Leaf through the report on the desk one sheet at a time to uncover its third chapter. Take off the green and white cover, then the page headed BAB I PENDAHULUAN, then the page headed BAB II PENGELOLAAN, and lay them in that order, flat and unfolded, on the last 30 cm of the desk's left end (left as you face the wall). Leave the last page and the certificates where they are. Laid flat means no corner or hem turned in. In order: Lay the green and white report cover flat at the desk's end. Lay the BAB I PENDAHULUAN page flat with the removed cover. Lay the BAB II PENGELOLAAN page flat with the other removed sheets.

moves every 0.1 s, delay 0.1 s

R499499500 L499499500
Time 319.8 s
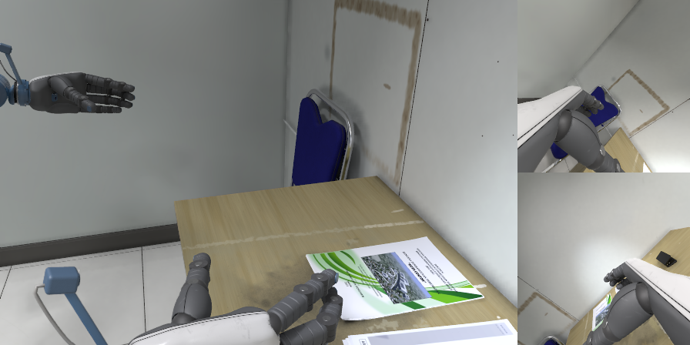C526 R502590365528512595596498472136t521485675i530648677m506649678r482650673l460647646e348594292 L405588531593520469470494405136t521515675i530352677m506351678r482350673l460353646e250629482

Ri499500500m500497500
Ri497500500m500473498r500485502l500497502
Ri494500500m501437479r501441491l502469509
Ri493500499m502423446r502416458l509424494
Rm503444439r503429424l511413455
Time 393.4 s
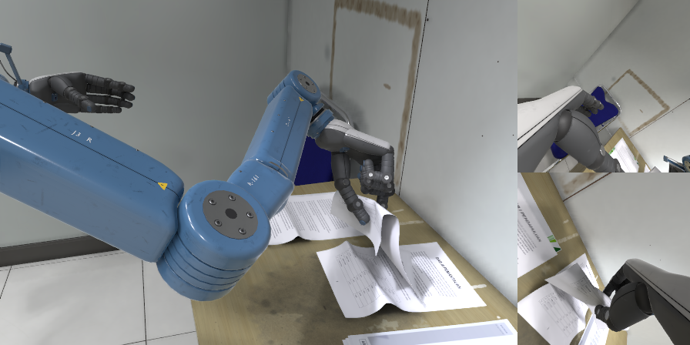C526 R554616451515581444597500525000t522554675i523580676m509562593r486558582l470558574e486578370 L405588531593520469470494405136t521515675i530352677m506351678r482350673l460353646e250629481

R490479549t499498501i499503501m500501500r500502500l500500501
R489486553t499498501m500500503r500501502l501499503
R488492553499500499500i500502501m500500505r500500504l501499504
R488496553t500499501m500499505r500499505l501499504
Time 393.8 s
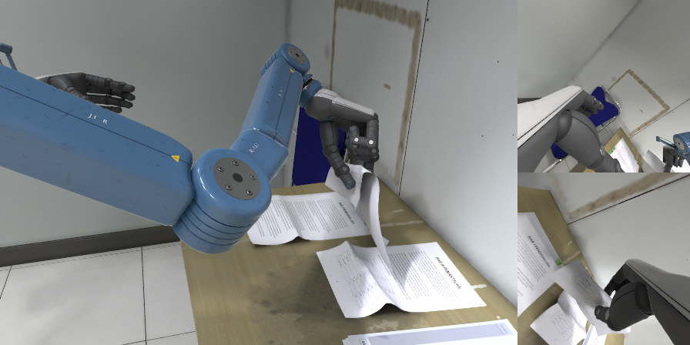C526 R550610473514580442597501524000t521552676i522584677m509562594r486559584l470558576e485577393 L405588531593520469470494405136t521515675i530352677m506351678r482350673l460353646e250629481

R488498554499499499500t500499500m499500505r500499504l501499504
R489499554499499499500m499500504r500499504
R488501553499499499500m500500504r500499503l500499503
R483506548r500499503e484493548
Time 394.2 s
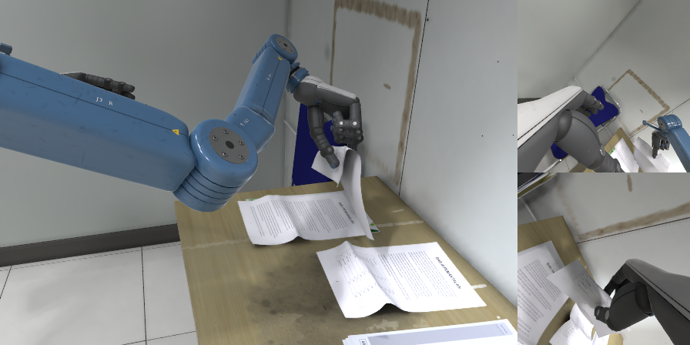C526 R545610496514578439597502524001t521551676i523584678m509562600r486558589l470556580e479575418 L405588531593520469470494405136t521515675i530352677m506351678r482350673l460353646e250629481

R476511539500499498500m500500503e483498537
R466518518500499498500l501500501
R458524498500499499500r500500501
R458528488m500500501
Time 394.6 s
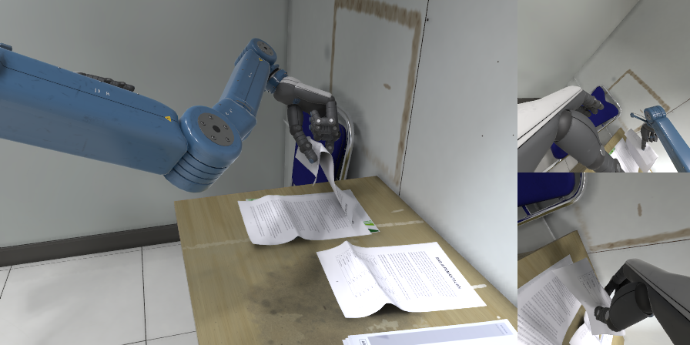C526 R531617506516578439597500525001t521551676i523584678m509562602r486557591l470556582e473579424 L405588531593520469470494405136t521515675i530352677m506351678r482350673l460353646e250629481

R462528488499500500500l500500501
R467526490r500500501
R473524492
R479520494
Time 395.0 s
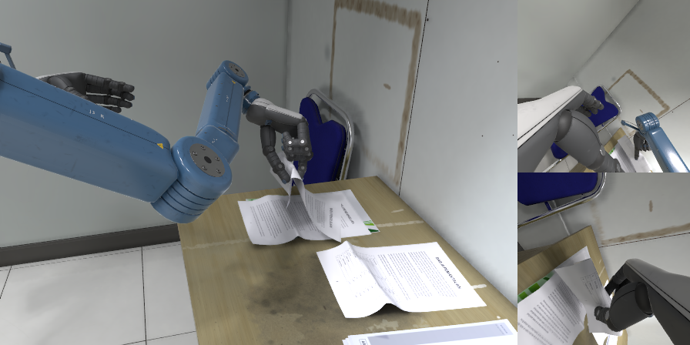C526 R517628502517577439597499526001t521551676i523584678m509562603r486557592l470556583e469588419 L405588531593520469470494405136t521515675i530352677m506351678r482350673l460353646e250629481

R484516495
R490511496
R494508497499500500500
R497503498
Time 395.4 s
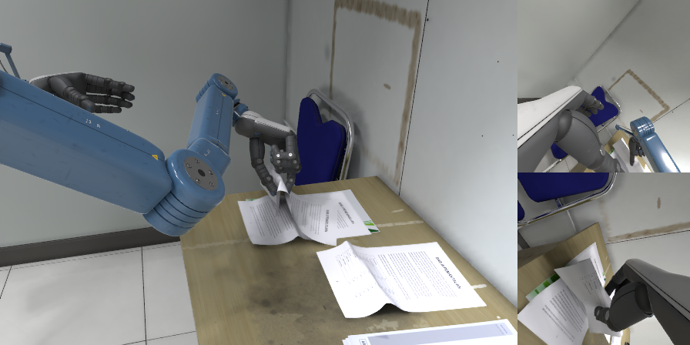C526 R513634501516577438597500525001t521551676i523584678m509562603r486557592l470556583e467591418 L405588531593520469470494405136t521515675i530352677m506351678r482350673l460353646e250629481

hold
R500498499500500501500
hold
hold
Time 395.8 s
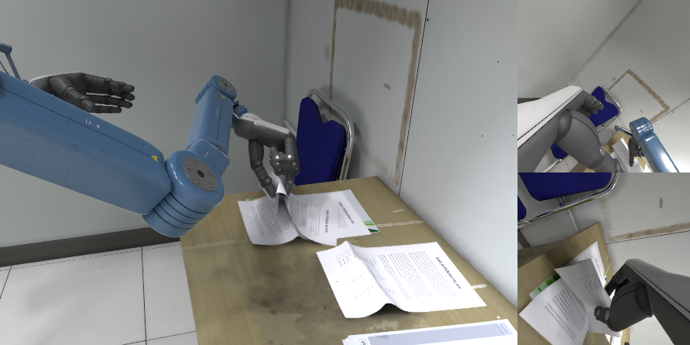C526 R512634500516576438597501526001t521551676i523584678m509562603r486557592l470556583e467592418 L405588531593520469470494405136t521515675i530352677m506351678r482350673l460353646e250629481

hold
hold
R498497499500497500500e503497498
R497494499500494500500e506497494
R496492498500492500500
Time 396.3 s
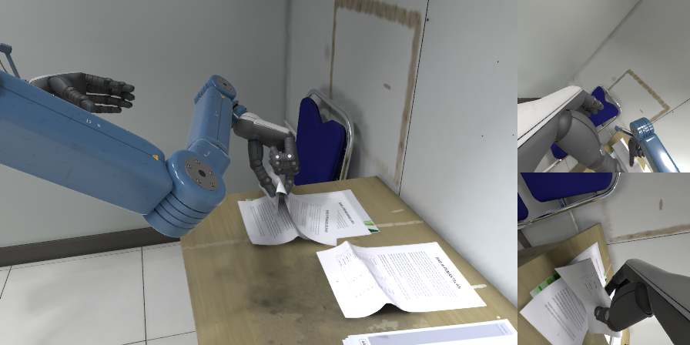C526 R512633500519576438595501530001t521551676i523584678m509562603r486557592l470556583e469591416 L405588531593520469470494405136t521515675i530352677m506351678r482350673l460353646e250629481

R495493498500490500500
R495496498501489500500
R496499498501489500500
R495502497500491500500
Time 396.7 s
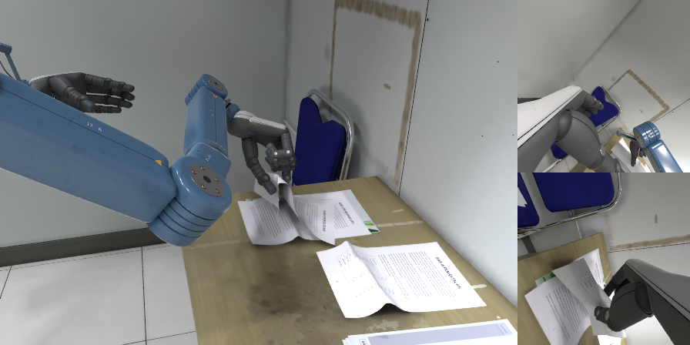C526 R511632500529577443589500545001t521551676i523584678m509562603r486557592l470556583e471592409 L405588531593520469470494405136t521515675i530352677m506351678r482350673l460353646e250629481

R495504497500493500500
R497503499500496500500
hold
hold
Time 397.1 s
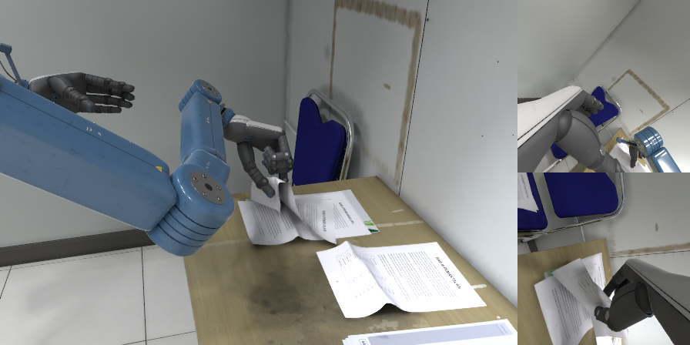C526 R510633500533576444586500551001t521551676i523584678m509562603r486557592l470556583e472592406 L405588531593520469470494405136t521515675i530352677m506351678r482350673l460353646e250629481

hold
hold
hold
R500499499
hold
hold
R499499499
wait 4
R501492500
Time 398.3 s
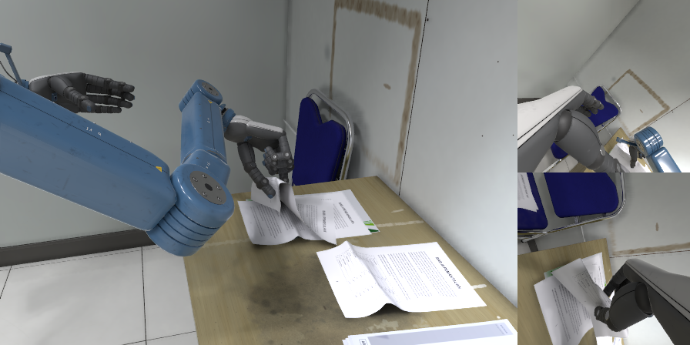C526 R510634500533576444586500551001t521551676i523584678m509562603r486557592l470556583e472592406 L405588531593520469470494405136t521515675i530352677m506351678r482350673l460353646e250629481

R504485501
R508478503
R512473505
R519468508
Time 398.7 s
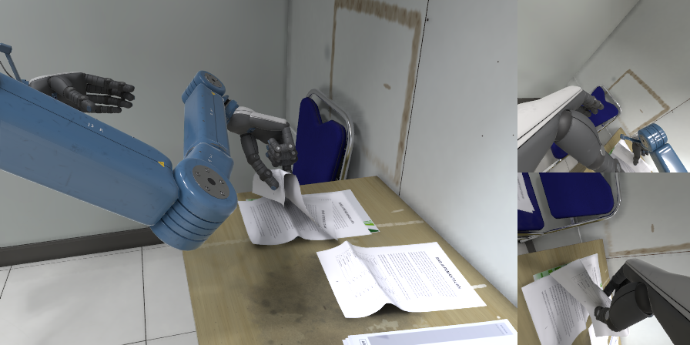C526 R514625501533576444586500551001t521551676i523584678m509562603r486557592l470556583e474589408 L405588531593520469470494405136t521515675i530352677m506351678r482350673l460353646e250629481

R526466512e510478516
R532469514
R534475514
R531483513
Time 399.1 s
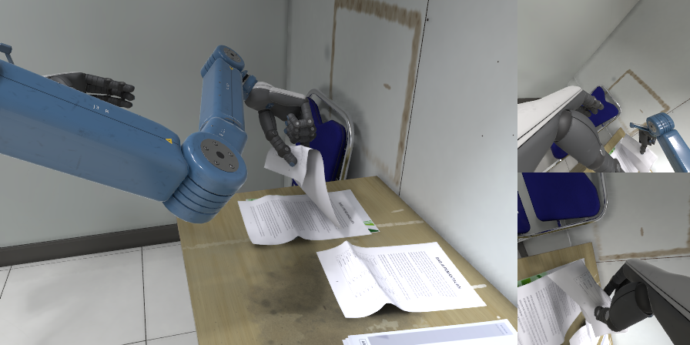C526 R527613507532576444586501551001t521551676i523584678m509562603r486557592l470556583e477580415 L405588531593520469470494405136t521515675i530352677m506351678r482350673l460353646e250629481

R525488511
R518492508
R511495504
R502499500
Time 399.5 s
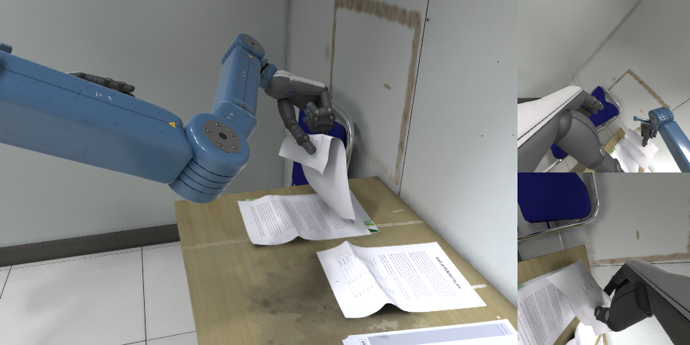C526 R536609511532576444586501550001t521551676i523584678m509562603r486557592l470556583e478576419 L405588531593520469470494405136t521515675i530352677m506351678r482350673l460353646e250629481

R494503496
R487508492
R483510490
R479515488
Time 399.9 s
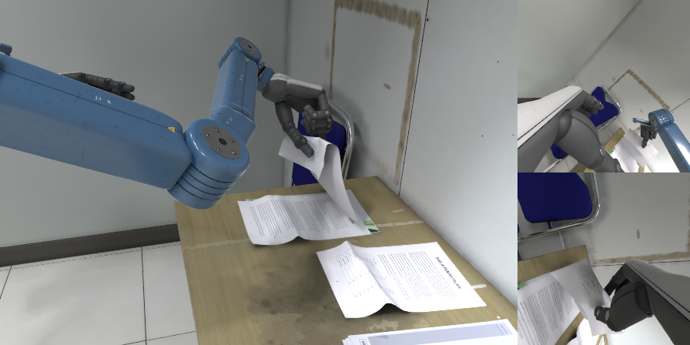C526 R531613509533577445586500551001t521551676i523584678m509562603r486557592l470556583e478579416 L405588531593520469470494405136t521515675i530352677m506351678r482350673l460353646e250629481

R477519486e496513488
R474524484e495514486
R473526484
R474527486
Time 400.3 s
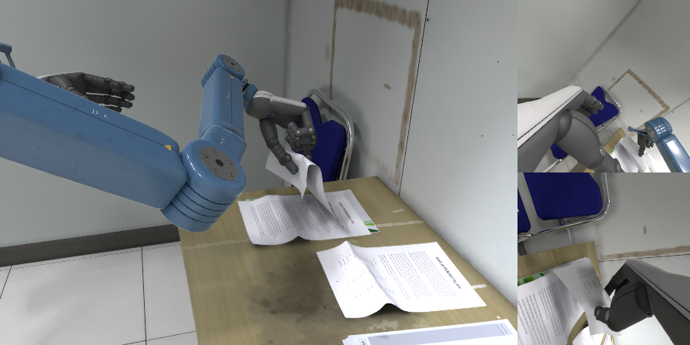C526 R521623502533577445586499551001t521551676i523584678m509562603r486557592l470556583e476586408 L405588531593520469470494405136t521515675i530352677m506351678r482350673l460353646e250629481

R478525487
R484520490
R488516493
R492510495
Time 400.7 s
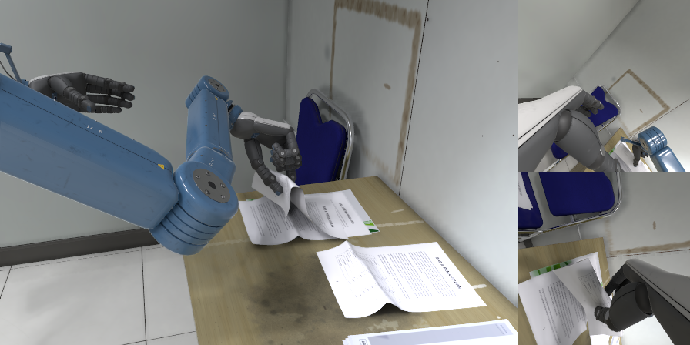C526 R514632498533576445586500551001t521551676i523584678m509562603r486557592l470556583e473591404 L405588531593520469470494405136t521515675i530352677m506351678r482350673l460353646e250629481

R494506497500500501500
R497502498
hold
hold
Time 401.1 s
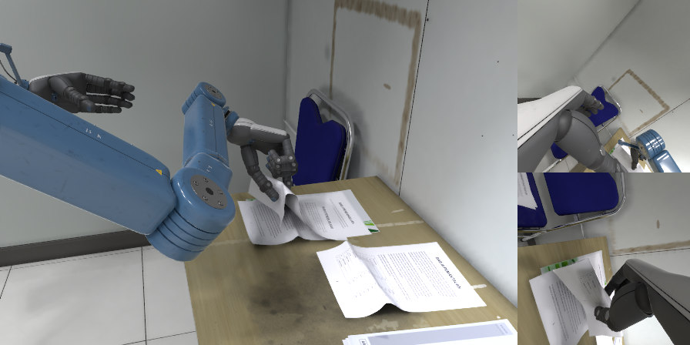C526 R512634497533577445586500551001t521551676i523584678m509562603r486557592l470556583e472592403 L405588531593520469470494405136t521515675i530352677m506351678r482350673l460353646e250629481

hold
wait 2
R499503502500497500500
R500508505500494500500t500499501i499501501
R501511506500494500500t499486503i498513503m500500501l501500501
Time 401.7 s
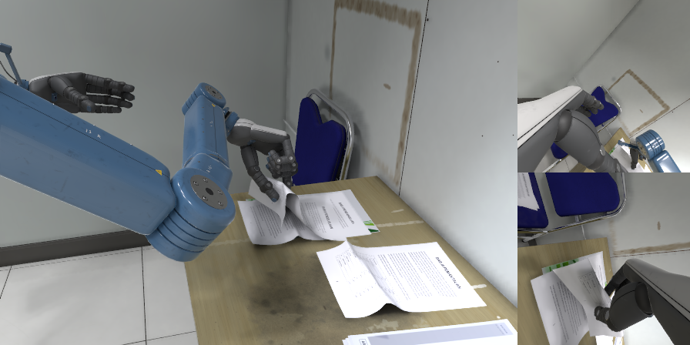C526 R512636498534577445584501554001t521551676i523584678m509562603r486557592l470556583e472593403 L405588531593520469470494405136t521515675i530352677m506351678r482350673l460353646e250629481

R503510505500495500500t500462503i498536503m500500502r500500501
R504509504t500449500i498546500r500500502l500500502
R505508503t501458498i500540497
R505506503
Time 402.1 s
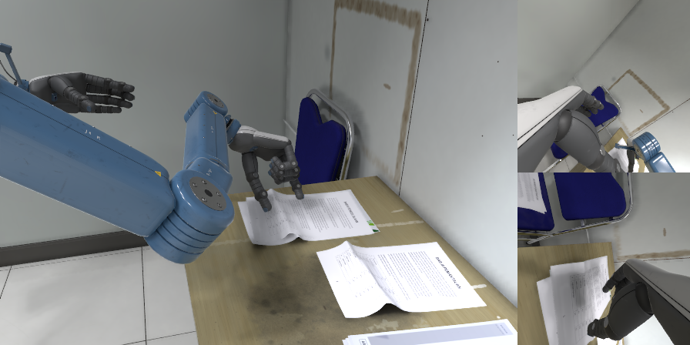C526 R515641501537576447581501558073t521502678i520630680m509562605r486557594l470556585e472593403 L405588531593520469470494405136t521515675i530352677m506351678r482350673l460353646e250629481

R504503503m500500501
R503501502
R502500501
Re502497502
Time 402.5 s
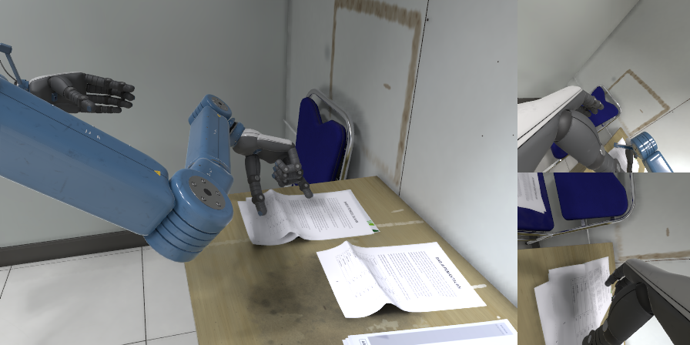C526 R516643502537576447581501558085t522494677i521638678m509562606r486557594l469556585e471593404 L405588531593520469470494405136t521515675i530352677m506351678r482350673l460353646e250629481

R499497499
R499496499
R499495499
R500492499501501500500
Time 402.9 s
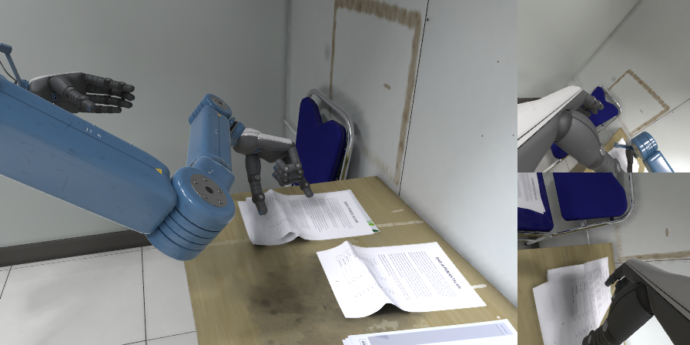C526 R516642502537577447581501558085t522494677i521638678m509562606r486557594l469556585e472592403 L405588531593520469470494405136t521515675i530352677m506351678r482350673l460353646e250629481

R500487498502502500500
R499480495502502501500
R499474490503503502500
R498468483504505502500
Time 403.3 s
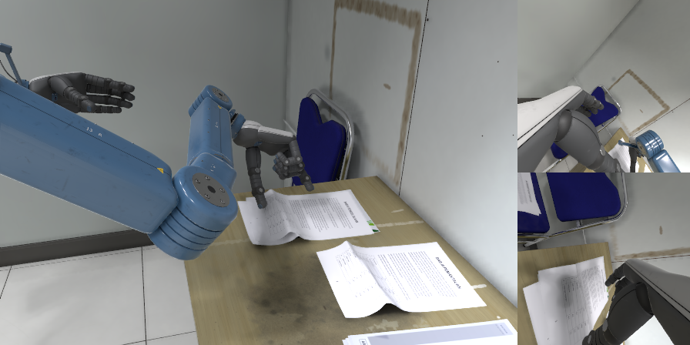C526 R516634500534579449583500556085t522494677i521638678m509562606r486557594l469556585e474591401 L405588531593520469470494405136t521515675i530352677m506351678r482350673l460353646e250629481

R497465476505506502500
R496464468505506503500e511492478
R496465463505507504500
R496467459504508504500
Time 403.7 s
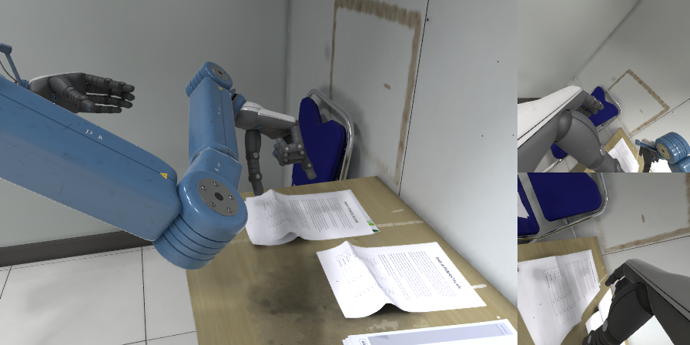C526 R515619487527585454587498549085t522494677i521638678m509562606r486557594l469556585e479588390 L405588531593519469470494405136t521515675i530352677m506351678r482350673l460353646e250629481

R495470458504508504500
R495474461504507503500e511486471
R495478465503506503500e522466468
R496482469502505503500e524459471
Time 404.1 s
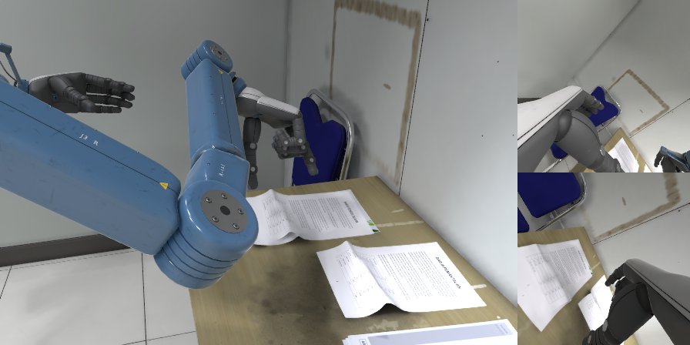C526 R512609471520589459591498540085t522494677i521638678m509562606r486557594l469556585e485581375 L405587531593520469470494405136t521515675i530352677m506351678r482350673l460353646e250629481

R497485473502505503500e517467475
R497489480e510478483
R498491487501502502500e506485490
R498495493e503492497
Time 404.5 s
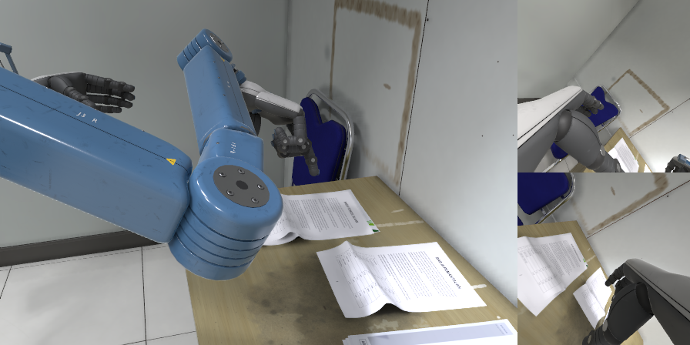C526 R512604463516590460593499537085t522494677i521638678m509562606r486557594l469556585e490571367 L405588531593520469470494405136t521515675i530352677m506351678r482350673l460353646e250629481

R498497498500501501500
hold
hold
hold
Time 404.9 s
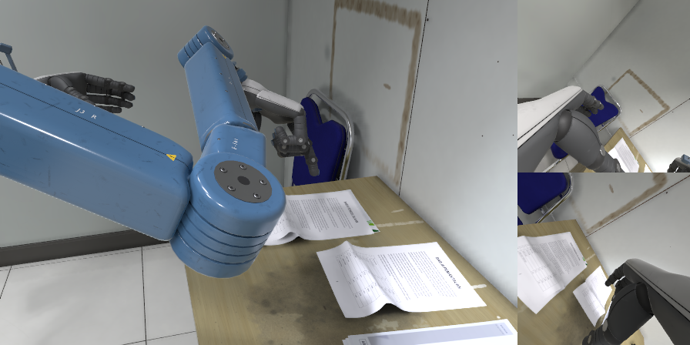C526 R512604462515591461594500535085t522494677i521638678m509562606r486557594l469556585e490569365 L405588531593520469470494405136t521515675i530352677m506351678r482350673l460353646e250629481

hold
hold
R498499500
hold
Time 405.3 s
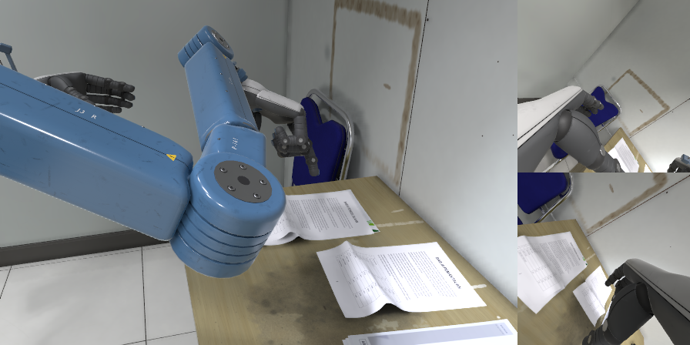C526 R511604462515591461594500535085t522494677i521638678m509562606r486557594l469556585e490569365 L405588531593520469470494405136t521515675i530352677m506351678r482350673l460353646e250629481

hold
hold
hold
hold
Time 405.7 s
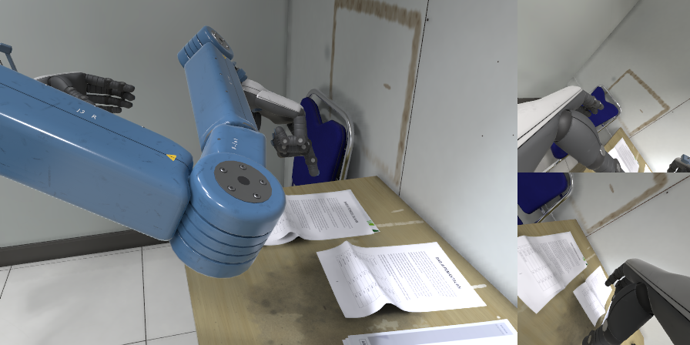C526 R511604462515591461594500535085t522494677i521638678m509562606r486557594l469556585e490569365 L405588531593520469470494405136t521515675i530352677m506351678r482350673l460353646e250629481

done
